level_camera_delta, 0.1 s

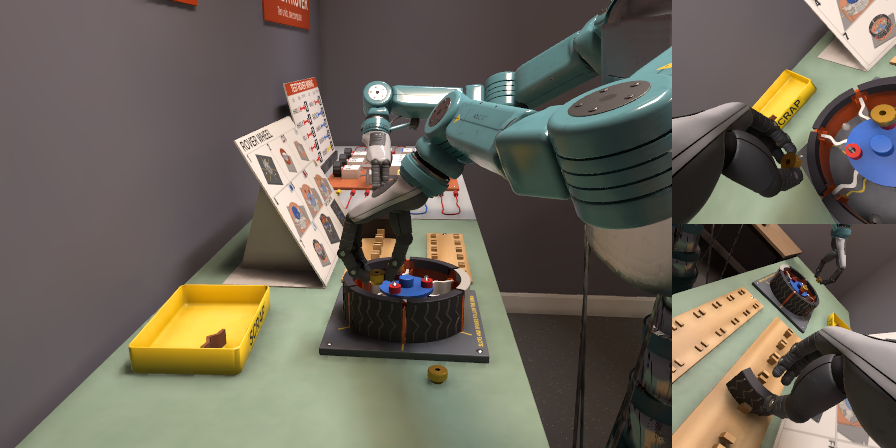R 92 294 1244, 0 100 0, -14 0 -99, 24, tips 15 27 125, 24 66 125, 7 66 125. L 51 281 746, 0 100 0, 98 0 -22, 16, tips 16 -32 124, 24 -63 125, 5 -63 124. Base. Camera 387, -1 27 96, 100 2 0

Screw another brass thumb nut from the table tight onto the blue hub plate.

R500500500500500500499t500500500i500500500m500500500 L521505546499465500485t502482494i499509497m500508496 B500500500
